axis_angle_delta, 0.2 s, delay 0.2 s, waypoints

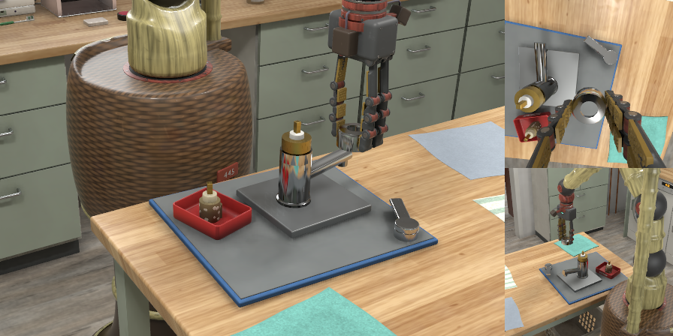R 561 -106 201, 2 -1 -100, 99 -12 2, 52. Camera 1138 -1024 674, -58 68 -45, 76 65 2

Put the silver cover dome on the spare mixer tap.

position: -9.4 1.0 2.3; rotation: -0.01 0.04 1.00 12.8; gripper: 4.2
